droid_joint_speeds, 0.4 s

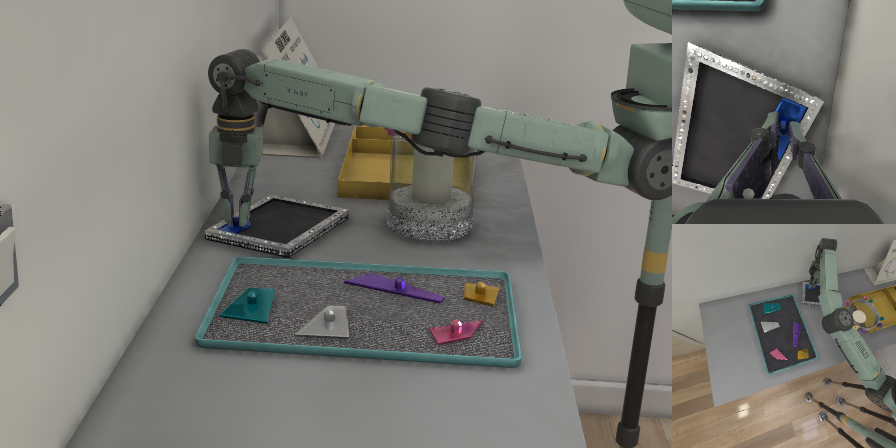R joints -9 104 96 45 76 95 69, 885 -167 41, 0 0 -100, 96 -27 0, 12. Torso joints 603. Base. Camera 1052 1534 661, -18 -92 -35, -98 19 2

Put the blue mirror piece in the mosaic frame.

[0.03, -0.02, 0.01, -0.06, 0.01, 0.00, 0.03, 1.00, 0.000, 0.000, 0.000, 0.000]
